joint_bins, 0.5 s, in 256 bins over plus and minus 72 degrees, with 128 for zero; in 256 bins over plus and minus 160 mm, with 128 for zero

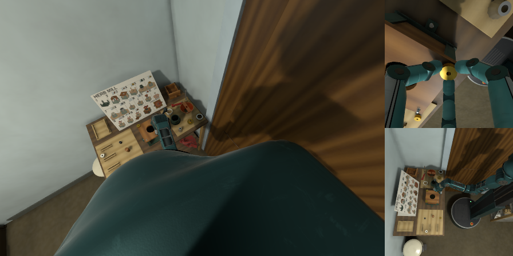R joints 12 12 86 12 -58 162, 521 -74 910, 4 -1 -100, -100 -6 -4, 22, tips 0 -20 151, 16 9 151, -17 10 151. Torso joints 828. Base. Camera 82 -34 1702, 38 -25 -89, -55 -84 0

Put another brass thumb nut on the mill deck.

137 136 117 166 103 58 45 128 126 128 130 129 128 126 130 128 128 128 128 128
